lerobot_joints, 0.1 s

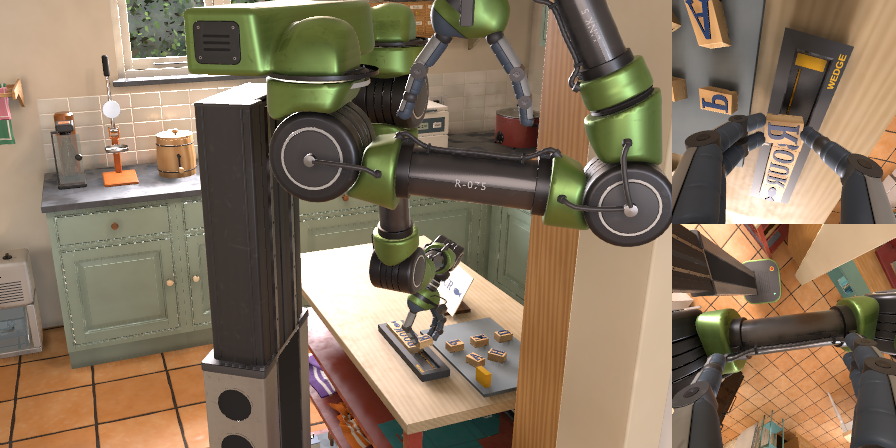R joints -1 78 129 -1 113 1, 263 -215 1634, 0 0 -100, 100 0 0, 126, tips 0 -75 146, 12 74 147, -12 74 147. L joints 79 3 79 -23 -111 -37, 112 565 888, 2 5 -100, -73 -69 -5, 37, tips 0 26 145, 12 -27 146, -12 -27 147. Torso joints 834. Base. Camera 342 -1084 1791, -26 91 -33, 96 27 -1
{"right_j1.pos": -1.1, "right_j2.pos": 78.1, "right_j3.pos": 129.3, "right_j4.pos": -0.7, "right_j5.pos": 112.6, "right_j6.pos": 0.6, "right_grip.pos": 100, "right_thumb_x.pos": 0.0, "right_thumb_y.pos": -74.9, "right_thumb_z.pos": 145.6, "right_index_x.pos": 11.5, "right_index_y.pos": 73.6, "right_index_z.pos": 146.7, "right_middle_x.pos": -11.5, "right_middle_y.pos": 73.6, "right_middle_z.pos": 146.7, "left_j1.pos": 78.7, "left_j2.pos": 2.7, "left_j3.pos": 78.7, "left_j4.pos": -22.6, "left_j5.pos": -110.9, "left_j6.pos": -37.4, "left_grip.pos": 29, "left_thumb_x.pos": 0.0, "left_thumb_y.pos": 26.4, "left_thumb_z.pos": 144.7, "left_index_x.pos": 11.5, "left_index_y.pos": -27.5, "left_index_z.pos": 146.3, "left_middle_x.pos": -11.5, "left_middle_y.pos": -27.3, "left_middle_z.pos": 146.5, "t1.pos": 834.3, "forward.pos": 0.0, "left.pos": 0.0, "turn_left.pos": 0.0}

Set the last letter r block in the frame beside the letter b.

{"right_j1.pos": -1.1, "right_j2.pos": 78.1, "right_j3.pos": 129.4, "right_j4.pos": -0.7, "right_j5.pos": 112.6, "right_j6.pos": 0.6, "right_grip.pos": 100, "right_thumb_x.pos": 0.0, "right_thumb_y.pos": -74.8, "right_thumb_z.pos": 145.6, "right_index_x.pos": 11.5, "right_index_y.pos": 73.6, "right_index_z.pos": 146.8, "right_middle_x.pos": -11.5, "right_middle_y.pos": 73.6, "right_middle_z.pos": 146.8, "left_j1.pos": 78.1, "left_j2.pos": 1.5, "left_j3.pos": 79.4, "left_j4.pos": -27.1, "left_j5.pos": -109.4, "left_j6.pos": -45.8, "left_grip.pos": 17, "left_thumb_x.pos": 0.0, "left_thumb_y.pos": 13.2, "left_thumb_z.pos": 140.7, "left_index_x.pos": 11.5, "left_index_y.pos": -15.5, "left_index_z.pos": 143.3, "left_middle_x.pos": -11.5, "left_middle_y.pos": -14.5, "left_middle_z.pos": 143.5, "t1.pos": 834.4, "forward.pos": 0.2, "left.pos": 0.0, "turn_left.pos": 0.0}
